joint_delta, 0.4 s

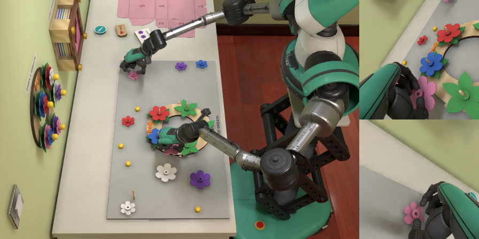R joints 60 34 -67 57 40 -49 45, 660 -278 25, 0 1 -100, 98 -21 0, 15, tips 17 26 106, 17 68 108, 6 44 74, -10 40 66, -21 39 60. L joints 75 56 -96 104 56 -40 30, 503 154 74, 0 1 -100, -85 53 0, 7, tips 17 -30 106, 18 -60 107, 7 -43 71, -10 -40 63, -22 -40 57. Torso joints 328. Base. Camera 521 1194 1491, -3 -64 -77, -100 1 2

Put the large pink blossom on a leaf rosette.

R500499500499500501500501t500500500i500500500m500500500r500500500l501500500 L462505513618368430647499t500500500i500501500m500500500r500500500l501500500 B500500500
